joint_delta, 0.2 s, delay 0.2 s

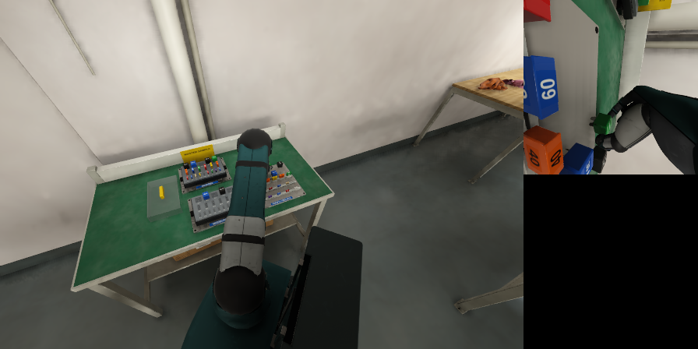R joints 73 61 89 -28 -62, 248 -682 841, -35 -66 -67, 88 -47 0, 23, tips 15 21 124, 15 73 126, 7 43 74. Torso joints 666. Base. Head -68 46. Camera -30 98 1618, 26 -64 -72, -93 -38 0

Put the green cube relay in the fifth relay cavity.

R500501499500500492t500505500i500495500m500500500 B500500500 E501500
